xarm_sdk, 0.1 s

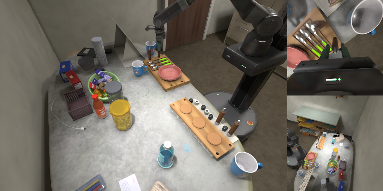R 522 -409 112, -1 0 -100, -51 -86 0, 36. Base. Camera 1053 553 748, -25 -64 -73, -91 41 -5
arm.set_servo_cartesian([522.5, -409.3, 111.7, 179.9, 0.3, -30.3])
arm.set_gripper_position(278)
base.move(0.0, 0.0, 0.0)

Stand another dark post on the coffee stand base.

arm.set_servo_cartesian([522.2, -395.9, 154.7, 179.9, 0.4, -29.3])
